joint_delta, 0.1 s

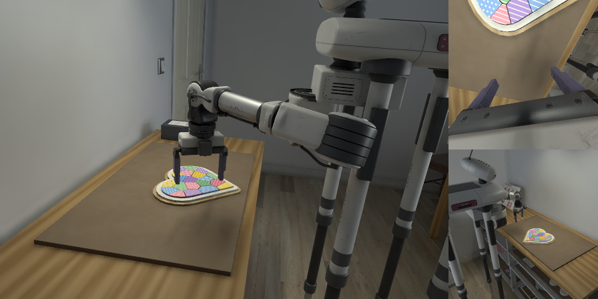R joints -100 101 76 136 72 92 23, 518 162 965, 0 0 -100, -87 -49 0, 110. Torso joints 609. Base. Camera 344 952 1332, 13 -93 -33, -98 -17 7

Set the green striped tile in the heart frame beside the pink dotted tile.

R488500493498495508512500 B500500500
